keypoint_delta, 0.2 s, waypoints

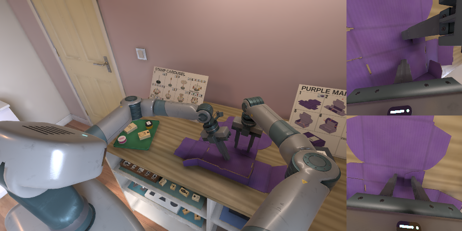R 273 733 626, -3 100 2, 85 4 -53, 50. L 186 739 576, 39 88 -26, 74 -47 -49, 0. Base. Camera 755, -6 62 78, 99 10 0

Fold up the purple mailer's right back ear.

R501505501503500500496500505 L502510501501500500494503504 B500500500
